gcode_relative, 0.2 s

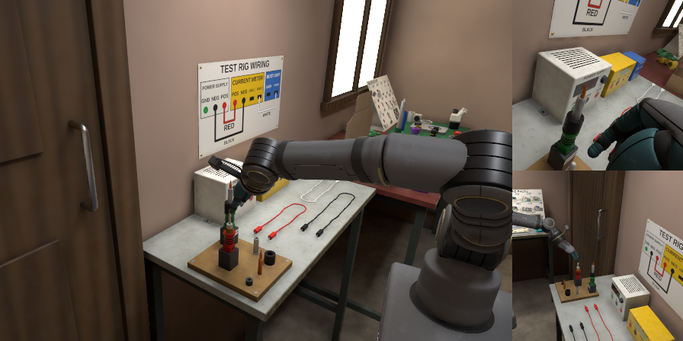R 517 36 179, 43 1 -90, 9 -100 3, 10, tips 13 24 104, 13 55 105, 5 37 62. Base. Camera 206 676 559, 36 -85 -38, -91 -40 5

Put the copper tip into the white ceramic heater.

G91 G1 X-25.8 Y-1.2 Z-24.5 A1.0 B-1.6 C0.1 S9.9
